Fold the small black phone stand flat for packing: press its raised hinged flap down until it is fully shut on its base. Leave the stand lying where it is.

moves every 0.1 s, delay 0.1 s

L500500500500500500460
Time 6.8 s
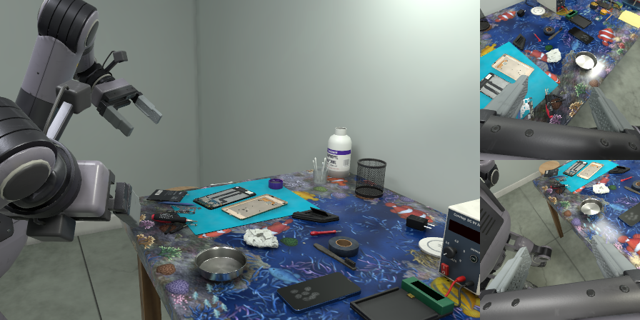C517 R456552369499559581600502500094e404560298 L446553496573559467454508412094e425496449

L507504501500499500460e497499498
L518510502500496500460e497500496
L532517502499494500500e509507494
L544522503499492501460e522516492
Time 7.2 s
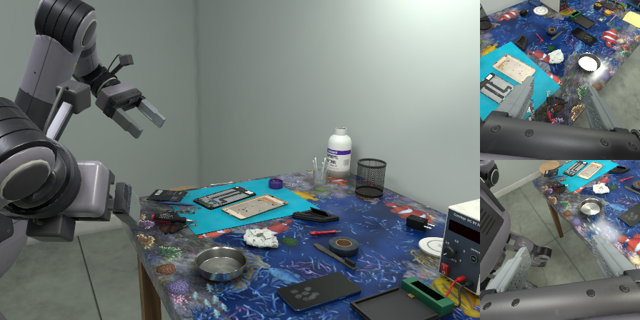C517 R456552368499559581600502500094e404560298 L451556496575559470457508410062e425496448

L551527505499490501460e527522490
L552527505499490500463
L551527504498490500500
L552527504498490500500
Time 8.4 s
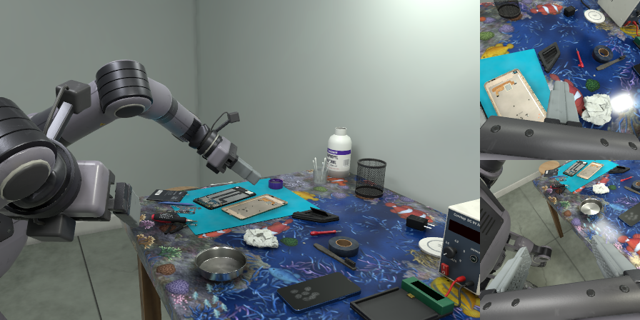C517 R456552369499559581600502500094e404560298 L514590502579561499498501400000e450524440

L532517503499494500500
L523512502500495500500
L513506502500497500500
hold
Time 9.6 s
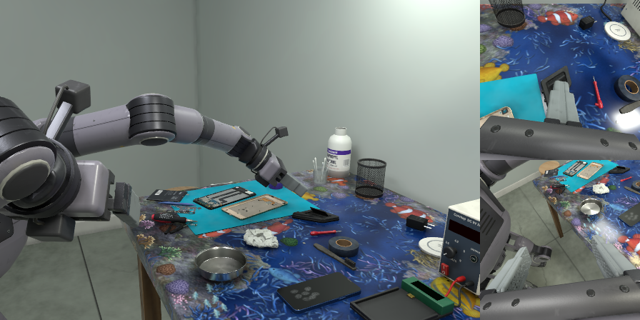C517 R456552368499559581600502500094e404560298 L543599509578562505506500400000e459540450

L528513508
L518516504
L508515500
L500512497
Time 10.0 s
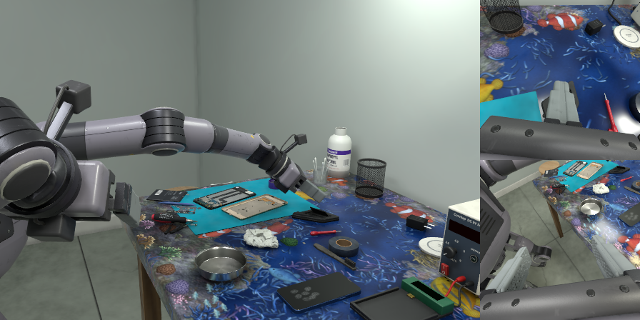C517 R456552369499559581600502500094e404560298 L554606512579562505507500400000e463549460

L497508495
L496507495
L496507495
L496507496
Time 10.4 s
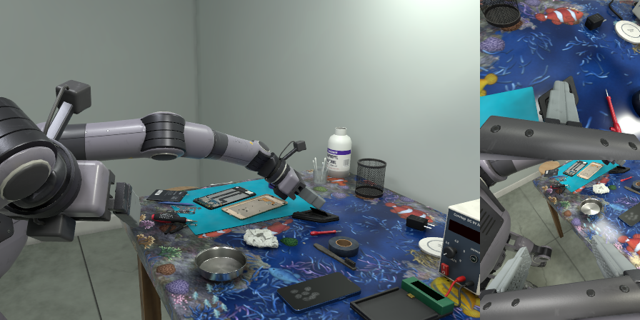C517 R456552369499559581600502500094e404560298 L553608510579561505507500400000e463550459

L497508497
L498507497
L499507498
L499507499
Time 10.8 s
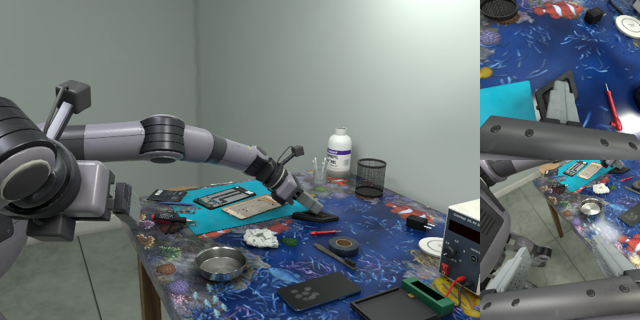C517 R456552368499559581600502500094e404560298 L551611509579561505507500400000e463551457

hold
hold
hold
L498496501
L496485501500500501540
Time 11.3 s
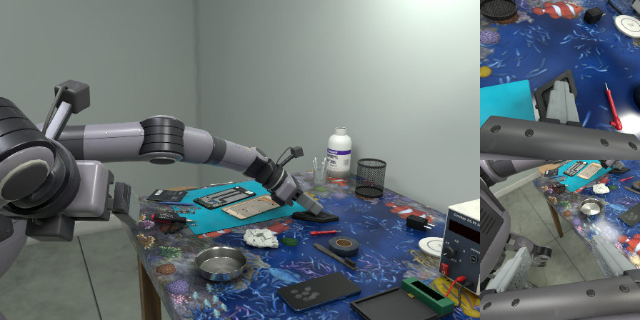C517 R456552368499559581600502500094e404560298 L551612508579561505506500400000e463551456

L489470500500500500540e495474492
L480463499500500500540
L471465498500500500540
L467472498500500501540
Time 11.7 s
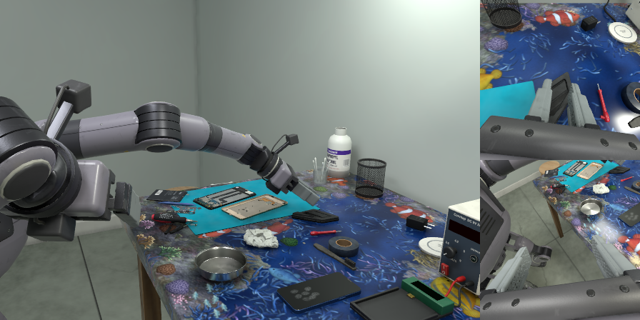C517 R456552369499559581600502500094e404560298 L547602508579561505506500400040e461542453

L468479498500500500540
L474486498500500500514
L485493500
L495498500
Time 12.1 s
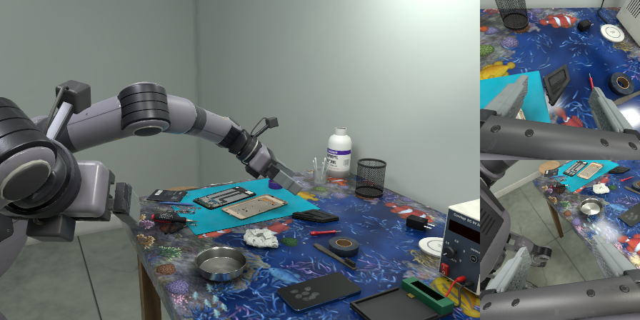C517 R456552369499559581600502500094e404560298 L534592507579561505507500400094e456534446

hold
hold
hold
hold
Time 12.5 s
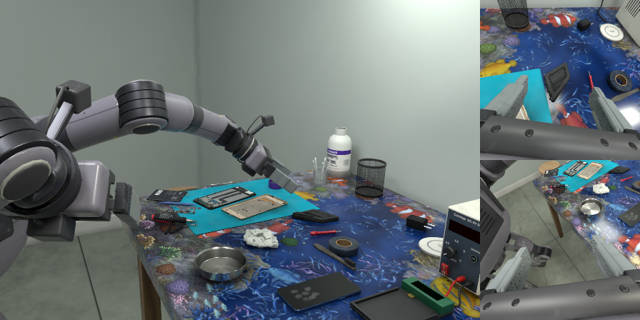C517 R456552369499559581600502500094e404560298 L533592507579561505507500400094e456533445

hold
hold
hold
hold
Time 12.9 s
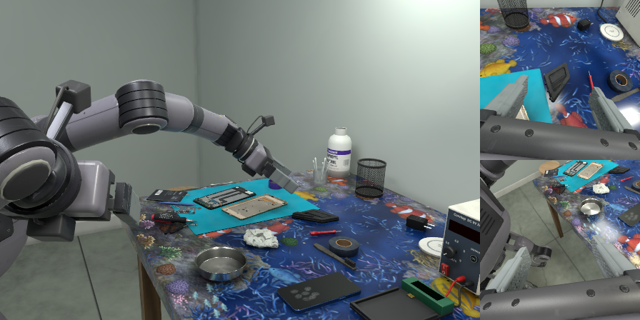C517 R456552369499559581600502500094e404560298 L533592507579561505507500400094e456533445

done
